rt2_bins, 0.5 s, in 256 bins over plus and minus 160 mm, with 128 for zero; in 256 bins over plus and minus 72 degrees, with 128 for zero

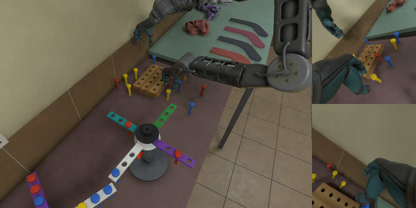R 282 -210 248, 0 0 -100, 57 -82 0, 60, tips 15 9 124, 21 84 125, 4 84 125, -12 85 122. L 261 54 139, 8 1 -100, -2 100 1, 36, tips 15 -21 125, 24 -72 125, 7 -72 125, -10 -40 66. Base. Camera 669 667 797, -32 -59 -74, -89 46 2

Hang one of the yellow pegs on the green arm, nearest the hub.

0 128 128 128 128 128 128 96 128 128 128 128 128 128 128 128 128 128 128 128 123 114 103 128 134 121 159 128 128 128 128 128 128 128 128 128 128 128 128 128 128 128
